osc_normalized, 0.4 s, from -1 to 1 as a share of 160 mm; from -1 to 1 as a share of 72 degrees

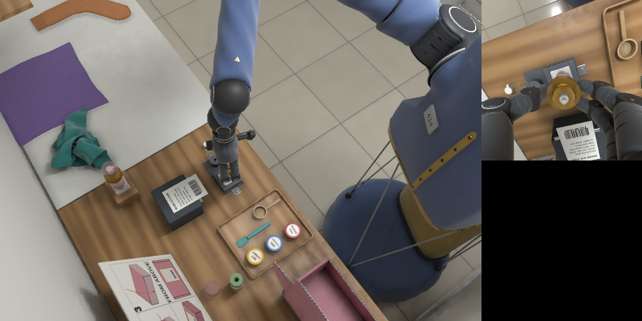R 675 -151 107, 1 0 -100, 0 100 0, 40, tips 0 -31 176, 15 32 178, -15 30 178. Base. Camera 753 412 1301, -9 -43 -90, -97 22 -1

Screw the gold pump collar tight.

[-0.004, 0.004, -0.002, 0.002, 0.004, -0.570, 0.67, 0.000, 0.000, 0.000, 0.000, 0.000, 0.000, 0.000, 0.000, 0.000, 0.000, 0.000, 0.000]
